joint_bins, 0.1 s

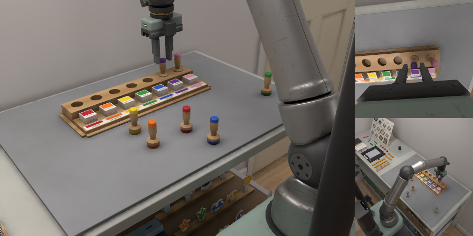R joints 7 28 0 82 0 70 -7, 599 -67 959, 0 0 -100, 0 -100 0, 32. Torso joints 401. Camera -229 556 1371, 67 -54 -51, -64 -77 -1

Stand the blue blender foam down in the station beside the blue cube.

127 118 128 138 128 127 129 98 128
